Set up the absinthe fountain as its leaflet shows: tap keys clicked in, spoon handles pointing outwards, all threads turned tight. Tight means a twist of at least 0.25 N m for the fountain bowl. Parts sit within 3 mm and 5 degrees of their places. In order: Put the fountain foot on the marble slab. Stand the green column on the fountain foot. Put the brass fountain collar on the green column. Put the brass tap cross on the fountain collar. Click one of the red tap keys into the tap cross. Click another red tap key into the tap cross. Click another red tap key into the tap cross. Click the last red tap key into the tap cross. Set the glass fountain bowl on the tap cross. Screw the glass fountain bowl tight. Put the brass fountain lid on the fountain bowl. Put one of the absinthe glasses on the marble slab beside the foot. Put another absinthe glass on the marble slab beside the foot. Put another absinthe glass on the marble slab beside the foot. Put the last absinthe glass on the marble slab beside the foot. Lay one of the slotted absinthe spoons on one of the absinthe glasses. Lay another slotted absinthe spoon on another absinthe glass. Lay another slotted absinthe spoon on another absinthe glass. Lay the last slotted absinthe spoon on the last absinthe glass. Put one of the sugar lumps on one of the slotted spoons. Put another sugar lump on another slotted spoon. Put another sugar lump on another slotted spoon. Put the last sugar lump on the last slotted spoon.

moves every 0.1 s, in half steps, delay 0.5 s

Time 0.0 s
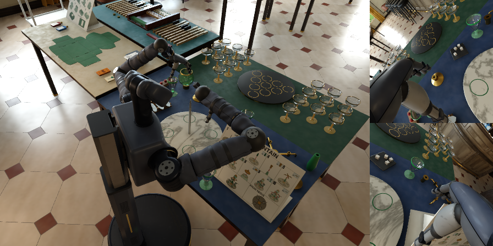C543 R543724499500600500590500543096t515488623i521606624m504606625r487607622l472604602e564677420 L494713577500600500410500457096t515512623i521394624m504394625r487393622l472396602e410714576

hold
R500496500 L500496500
R500486500e500488500 L500486500e500488500
R500474500e500474500 L500474500e500474500
R500464498e500462500 L500462498e500462500
R500454498e500456500 L500454498e500454500
R500444498e498450500 L500444498e498444500
R500450500e498452500 L500450500e498448500
R500458500e500458500 L500456500e500458500
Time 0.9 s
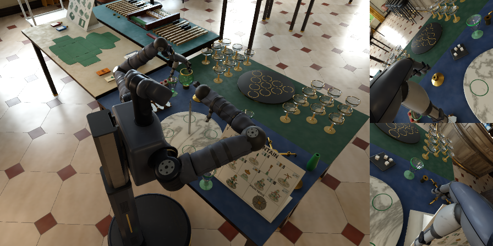C543 R543722499500600500590500543096t515488623i521606624m504606625r487607622l472604602e564676420 L495711577500600500410500457096t515512623i521394624m504394625r487393622l472396602e410713576

R500460500e500460500 L500460500e502462500
R500458500e500458500 L500458500e500458500
R500458500e500458500 L500458500e500458500
R500458500e500458500 L500458500e500458500
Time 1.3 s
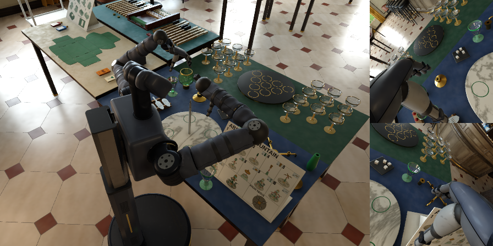C543 R543711499500600500590500543096t515488623i521606624m504606625r487607622l472604602e564667420 L494700577500600500410500457096t515512623i521394624m504394625r487393622l472396602e410702576

R500458500e500458500 L500460498e500460500
R500460500e500460500 L500460500e500462500
R500460500e500460500 L500460500e500460500
R500460498e500460500 L500460500e500460500
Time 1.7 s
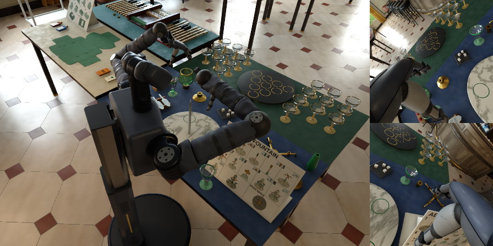C543 R543702499500600500590500543096t515488623i521606624m504606625r487607622l472604602e564657420 L494691577500600500410500457096t515512623i521394624m504394625r487393622l472396602e410693576

R500458498e500460500 L500460498e500460500
R500460500e500460500 L500460498e500462500
R500468500e502464502 L500466500e502468500
R500480500e502472502 L500480500e502482498
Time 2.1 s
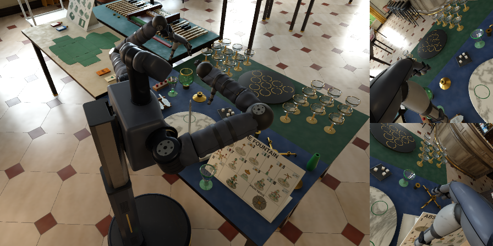C543 R543693499500600500590500543096t515488623i521606624m504606625r487607622l472604602e564648420 L494682577500600500410500457096t515512623i521394624m504394625r487393622l472396602e410684576

L500494500
hold
hold
hold
